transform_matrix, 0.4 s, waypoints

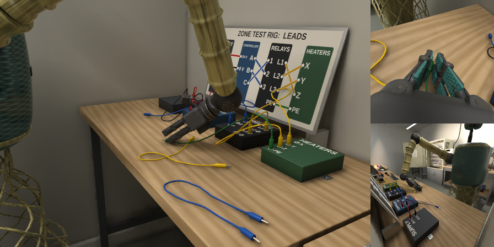R 588 -229 880, -52 60 -61, 76 66 0, 11. Base. Camera 194 -1133 1230, 42 86 -30, 90 -44 0
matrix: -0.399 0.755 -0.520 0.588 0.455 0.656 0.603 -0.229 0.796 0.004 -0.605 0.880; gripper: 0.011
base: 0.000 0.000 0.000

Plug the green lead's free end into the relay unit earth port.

matrix: -0.401 0.755 -0.519 0.588 0.453 0.656 0.604 -0.227 0.796 0.008 -0.605 0.927; gripper: 0.000
